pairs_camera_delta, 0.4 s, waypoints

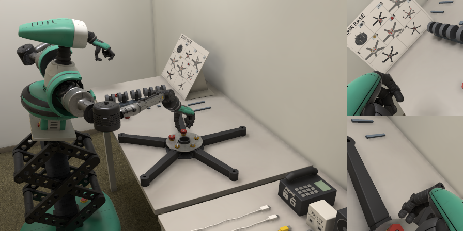R 46 52 1788, 4 89 46, 79 -31 53, 35, tips 15 21 124, 24 72 125, 7 71 125, -10 40 66, -21 39 59. L -402 -320 2309, 4 88 47, -99 9 -8, 21, tips 17 -22 107, 17 -72 108, 7 -44 75, -9 -40 66, -22 -39 60. Base. Camera 954, -3 -89 -46

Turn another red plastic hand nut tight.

R: position x=+1 y=+2 z=+0 rotation rx=-1.3 ry=-34.5 rz=-17.3 grip=+1 thumb thumb_x=+0 thumb_y=+0 thumb_z=+0 middle middle_x=+0 middle_y=+0 middle_z=+0 ring ring_x=+0 ring_y=+0 ring_z=-1 little little_x=+0 little_y=+1 little_z=-1 | L: position x=+0 y=+0 z=+0 thumb thumb_x=-1 thumb_y=-1 thumb_z=+0 index index_x=+0 index_y=+1 index_z=+0 middle middle_x=-1 middle_y=+0 middle_z=+0 ring ring_x=+0 ring_y=+1 ring_z=+0 little little_x=+0 little_y=+0 little_z=-1 | base forward=+0 left=+0 turn_left=+0.0
